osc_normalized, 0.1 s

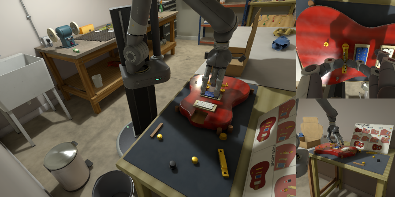R 387 322 946, 2 -2 -100, 67 -75 3, 6, tips 0 -17 158, 30 95 176, 0 12 160, -30 95 176. Base. Camera 995 -121 1386, -81 13 -58, 24 96 -11

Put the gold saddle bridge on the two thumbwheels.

[-0.001, -0.001, -0.010, 0.001, 0.007, 0.007, 1.00, 0.000, 0.000, 0.000, 0.000, 0.000, 0.000, 0.000, 0.000, 0.000, 0.000, 0.000, 0.000, 0.000, 0.000, 0.000]
